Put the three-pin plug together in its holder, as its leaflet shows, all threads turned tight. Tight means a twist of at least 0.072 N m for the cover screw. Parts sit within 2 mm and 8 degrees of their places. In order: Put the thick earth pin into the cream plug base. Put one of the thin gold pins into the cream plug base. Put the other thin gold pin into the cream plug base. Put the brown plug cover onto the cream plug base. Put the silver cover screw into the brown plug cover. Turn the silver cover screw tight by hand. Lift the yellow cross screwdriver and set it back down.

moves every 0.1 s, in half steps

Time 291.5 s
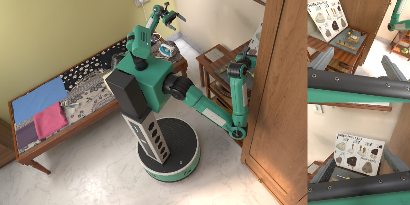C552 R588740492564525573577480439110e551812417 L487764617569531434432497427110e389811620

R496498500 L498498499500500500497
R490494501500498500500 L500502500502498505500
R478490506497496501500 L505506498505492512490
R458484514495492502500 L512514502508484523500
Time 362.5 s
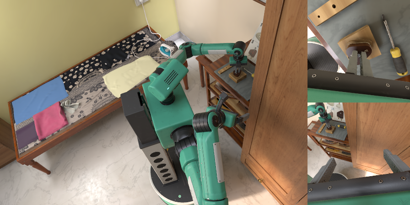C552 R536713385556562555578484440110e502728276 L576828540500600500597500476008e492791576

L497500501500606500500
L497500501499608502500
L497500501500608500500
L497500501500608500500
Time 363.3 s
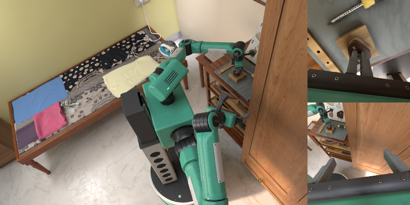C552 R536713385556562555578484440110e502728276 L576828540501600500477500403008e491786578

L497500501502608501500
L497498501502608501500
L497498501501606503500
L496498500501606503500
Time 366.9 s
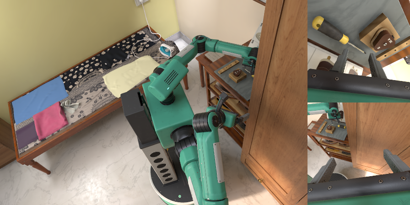C552 R536713385556562555578484439110e502728276 L595821535497593536407484534047e517771565

L531500494517432486505e558444452
L529502493516432488500e556454446
L529502493517432486503e554466443
L529514493517436486500e548490442
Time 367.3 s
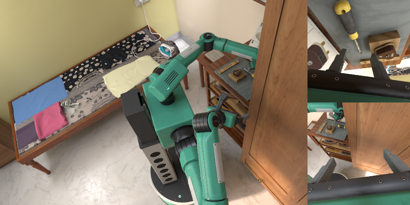C552 R536713385556562555578484439110e502728276 L601821534485589544402492483055e528761554

L528528495514440487500e542520443
L518542496509456491500e532532454
L507548499505478496500
L500534500
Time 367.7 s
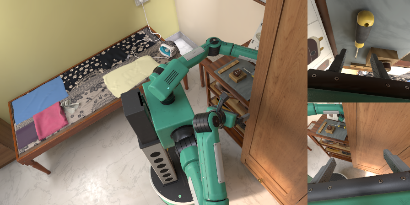C552 R536713385556562555578484440110e502727276 L606829533476587544412500452055e535766545

hold
hold
hold
hold
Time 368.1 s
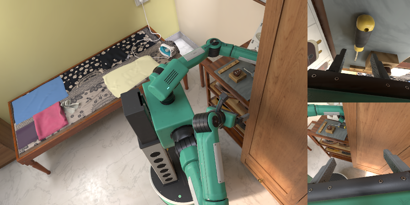C552 R536713385556562555578484440110e502727276 L606831533476587544412500452055e535767545

Le505490496
Le506472494
Le510466490
Le511460488
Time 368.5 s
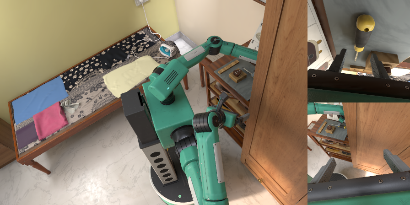C552 R536713385556562555578484440110e502727276 L606831532476587544412500452055e536762544

Re504500502 Le510464485
L499498502
hold
hold
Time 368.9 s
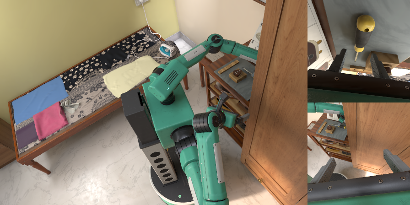C552 R536713385556562555578484440110e502728276 L606831533476587544412500452055e537757543

hold
L497512501
L497528501500500500496
L496536503
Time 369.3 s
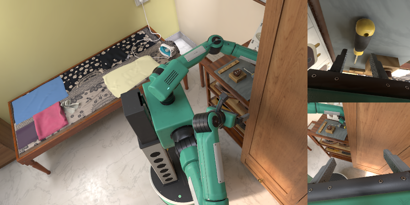C552 R536713385556562555578484440110e502728276 L606835533476587544412500452051e537759542

L497534501500498500497
L497530501
L497526501
hold
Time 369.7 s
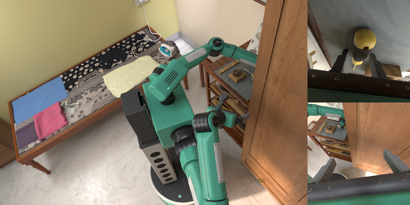C552 R536713385556562555578484440110e502728276 L606841533475586544413500451048e537763541

L497504501500502500460
L497498501500502500460
L497500501498500499468
hold
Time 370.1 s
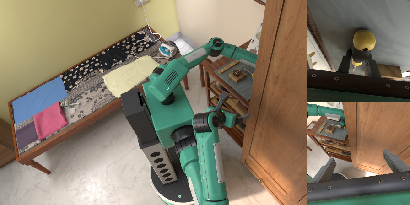C552 R536713385556562555578484440110e502728276 L606841533476587543413500451031e537763541

L499496502
L499480502499498497500
L501458503498496495500
L505430507492492485500
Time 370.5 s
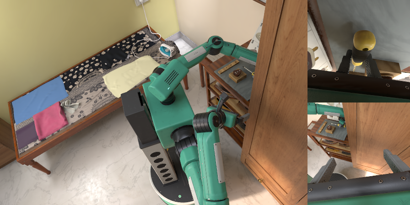C552 R536713385556562555578484440110e502728276 L606838533477587542413501450031e537761543

L508410511486486476500
L508398515480482471500
L505400516477480467500e450450559
L500404513475478462500e440458565
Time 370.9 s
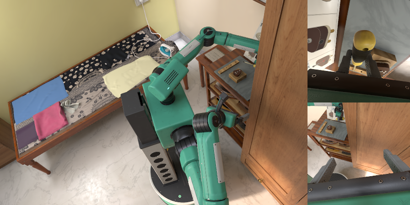C552 R536713385556562555578484440110e502728276 L608816536494596526423512438031e528750555

L492408511473474458500e427470572
L481420510472472455500e416482575
L475430509470472454500e408490573
L467442507470474454500
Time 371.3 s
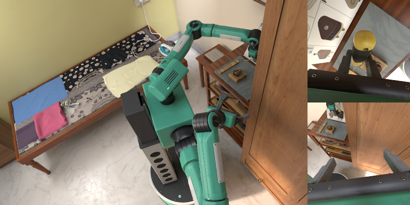C552 R536713385556562555578484440110e502728276 L604800537523597508443520420031e510745570

L460448506470474454500
L453458506470474454500
L449464506470474454500
L443470505470472454500
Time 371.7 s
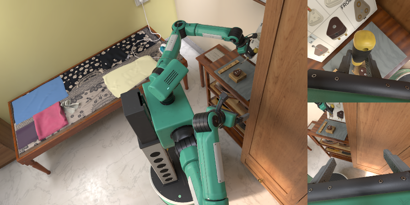C552 R536713385556562555578484440110e502728276 L595791539554584496467517407031e486749584

L438474505470472454500
L435482503470474454500
L435490503471476457500
L447504501480480466500
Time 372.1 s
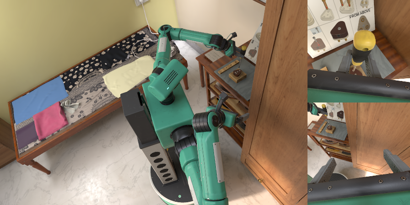C552 R536713385556562555578484440110e502728276 L581788540579561494489504401031e460756590

L462518498486486476500
L481516497
L494506499
hold
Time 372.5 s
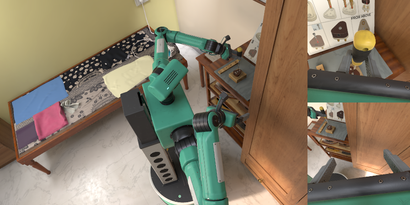C552 R536713385556563555578484440110e502728276 L578791540583555495493500400031e452759590

L498498499500500500500
L497500501500498500500
L493506501500488500500
L490514501497480501500
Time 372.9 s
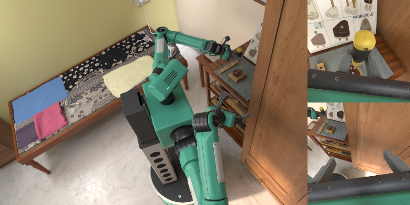C552 R536713385556562555578484440110e502728276 L577792540583555499499500400031e453759590

L493514501497484501500
L496510500
L496510500
L497512501
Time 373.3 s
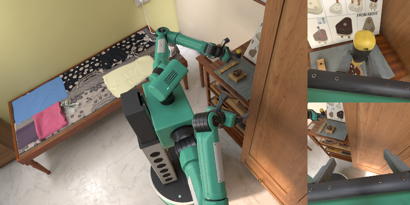C552 R536713385556562555578484440110e502728276 L577795540583555503504499400031e454760590

hold
hold
L500508500
hold
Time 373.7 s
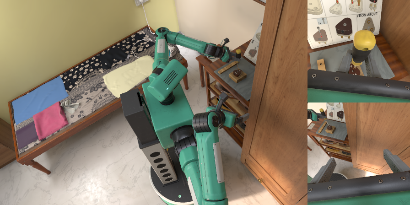C552 R536713385556562555578484440110e502728276 L577795540583555503504499400031e454761590

L500508500500502500500
L498508499499514502500
L498506499501528503500
L497506501501536503500
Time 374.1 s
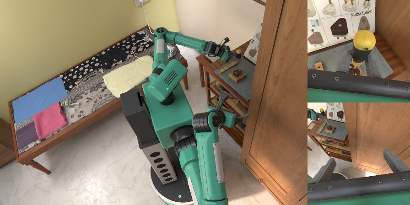C552 R536713385556562555578484440110e502728276 L577795540583555494494499400031e451760590

L497506501501536503500
Re498500499 L497506501501536503500e488490500
L497508501502536501500
L497508501502536501500
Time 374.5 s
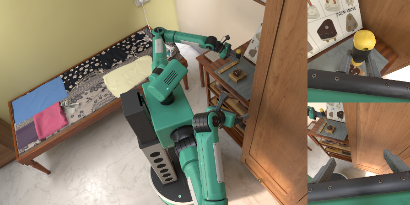C552 R536713385556562555578484440110e502728276 L577795539578555470465498406031e448759590

L499506502502532501500
L499506502502520501500
L499504502
L499500502504494500500
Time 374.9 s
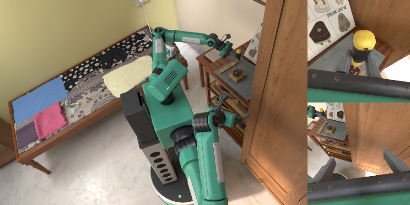C552 R536713385556562555578484440110e502728276 L577795539574555461454498411031e448759590

L499494502504488502500
L499486502502490501500
L500478500
L504478497
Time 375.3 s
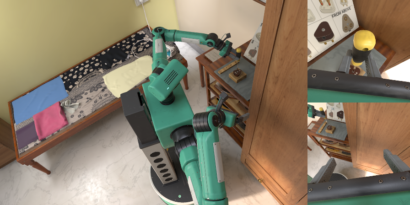C552 R536713385556563555578484440110e502728276 L577792540576556466459499409031e448758590

L505484496
L504490497
hold
hold
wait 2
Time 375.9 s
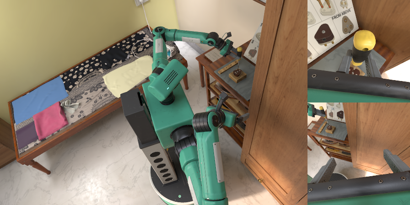C552 R536713385556562555578484440110e502728276 L578790539576556466459499409031e449758590

hold
L497500496
hold
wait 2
L497502501500484500500
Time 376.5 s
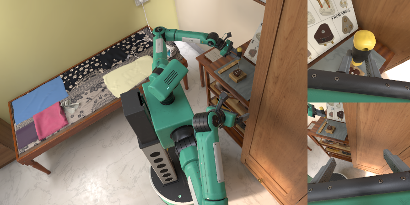C552 R536713385556562555578484440110e502728276 L578791539576556466459499409031e449758590

L496504503499470497500
L494504503499464497500
L494504503499464497500
L495504502499464497500
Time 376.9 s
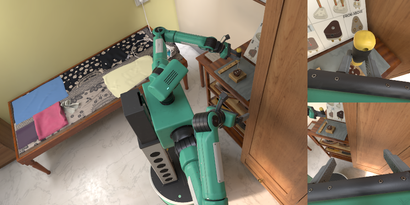C552 R536713385556562555578484440110e502728276 L577792540581555482479499402031e449759590

L496502503499470497500
L497500501498482499500e513496500
L498498499500492500500
hold
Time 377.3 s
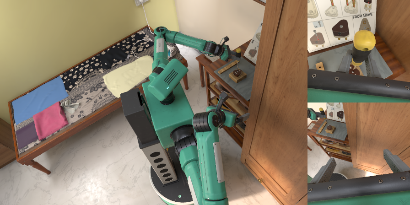C552 R536713385556563555578484440110e502727276 L577793540584554496496498400031e451758590

hold
L499500502500502500500
L499504502
L499506502
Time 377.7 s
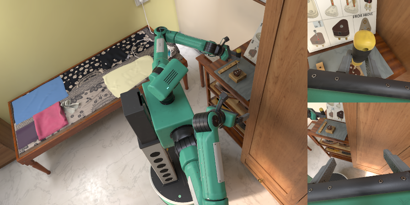C552 R536713385556562555578484440110e502727276 L577794540584554496496499400031e451759590

L498508499
L498510499
L498510499
L498506499
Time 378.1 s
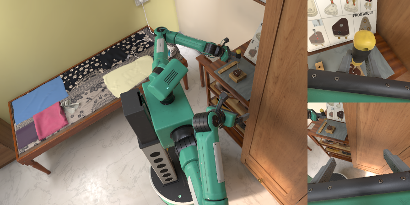C552 R536713385556562555578484440110e502727276 L577795540584554496496499400031e451759590

hold
hold
hold
L498506499499514502500
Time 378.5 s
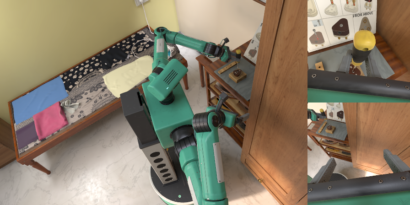C552 R536713385556562555578484440110e502727276 L577795540584554496496499400031e451759590

L498506499499528502500
L497506501499534502500
L498506499501534503500
L496506498502534501500
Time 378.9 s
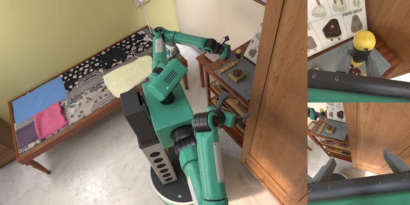C552 R536713385556562555578484440110e502727276 L577795540581554477474498403031e448759590

L496506498502534501500
L498508499502534501500
L499506497502532501500
L499506497503522499500
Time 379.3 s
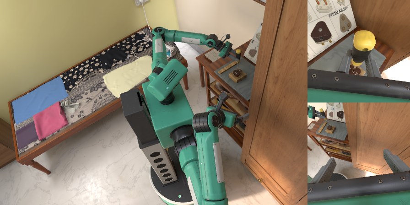C552 R536713385556562555578484440110e502727276 L577795540574553459453498412031e448759590

L498504499503508499500
L498500499502494501500
L500494500502488501500
L500486500502490501500
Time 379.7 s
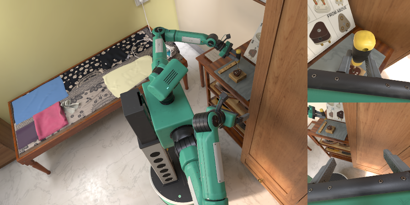C552 R536713385556562555578484440110e502727276 L577795540574554460453499412031e448758590

L501478498
L502478496
L506484494
hold
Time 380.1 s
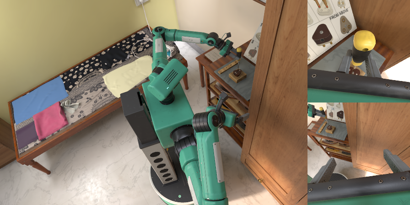C552 R536713385556562555578484440110e502727276 L578792539575554462456499410031e449758590

L501496498
hold
hold
Re500502500 L515488497509504509500e534484500
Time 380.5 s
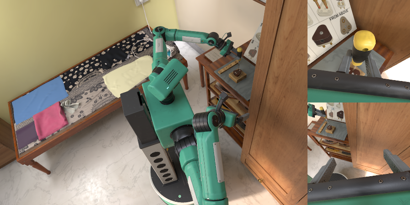C552 R536713385556562555578484440110e502727276 L578791539575555462455499410031e449758590

L535480494521510520500
L553488490534516534500
L563508489541518543500
L565520490542518544500
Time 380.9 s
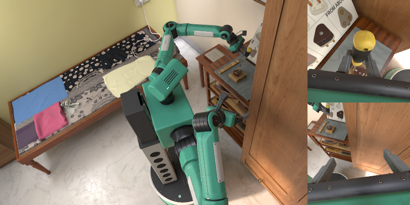C552 R536713385556563555578484439110e502727276 L590791538553580471444507417031e470751588

L560528490544518544500e648452451
L553536490544518544500e644452437
L548544492544518544500
L541556492544520544500
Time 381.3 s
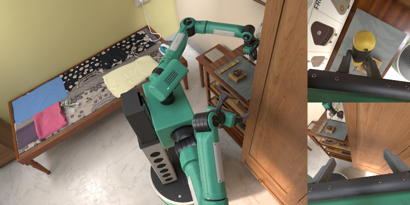C552 R536713385556562555578484439110e502728276 L602799536521598494430511429031e500742576

L533568493544520544500
L525584496545520543500
L516594495542518541500
L505602491535516535500
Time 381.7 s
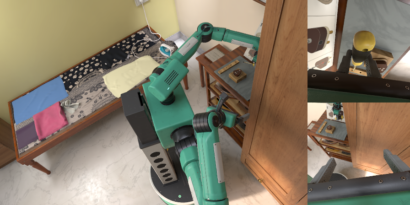C552 R536713385556562555578484439110e502728276 L607817534491597523419506442031e524743557

L497604489531514531500
L491602491527512526500
L490594493523510521500
L493570496513506514500
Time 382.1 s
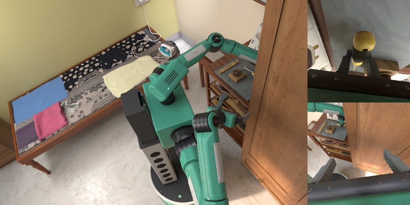C552 R536713385556562555578484439110e502728276 L606838532477588541414501450031e537755542

L496544500506504506500
L497518501
hold
hold
hold
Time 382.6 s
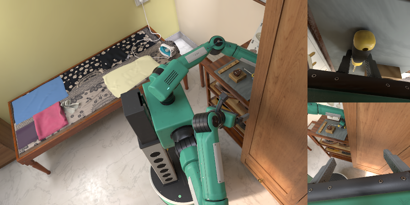C552 R536713385556562555578484440110e502728276 L606842532476587543413501451031e538759540

L497502501498500499515
Le502498496
hold
hold
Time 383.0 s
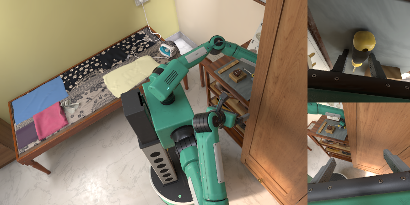C552 R536713385556562555578484440110e502728276 L606842532476587543413501451046e539758539

L497494501
L497476501
L497452501500500500506
L497426501
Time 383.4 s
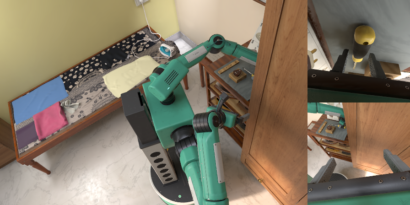C552 R536713385556562555578484440110e502728276 L606837532476587543413500451050e538755540

L496408500500500500509
L484402496498502492500
L468408487497506485500
L450422479495512472500
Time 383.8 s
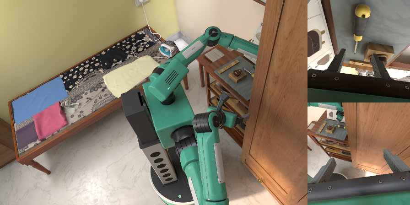C552 R536713385556562555578484440110e502728276 L603818531482589542412505453059e532743547

L434440471493516462500
L425452466492518459500e416452575
L430458466492516464500
L445468472493512471500
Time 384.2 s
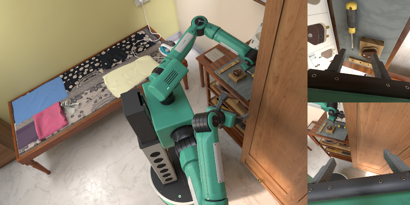C552 R536713385556562555578484440110e502728276 L589807524512591539411528463059e515732563

L460480481495508479500
L480490491499506490500
L492496498499502497500
hold
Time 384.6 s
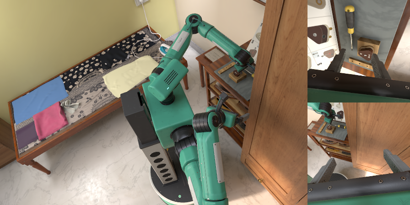C552 R536713385556562555578484440110e502728276 L584805522523590536413536466059e509731567

hold
hold
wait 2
L499500502
hold
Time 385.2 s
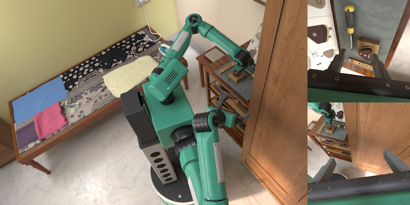C552 R536713385556562555578484440110e502728276 L584805522523590536413535466059e509731567

hold
hold
hold
hold
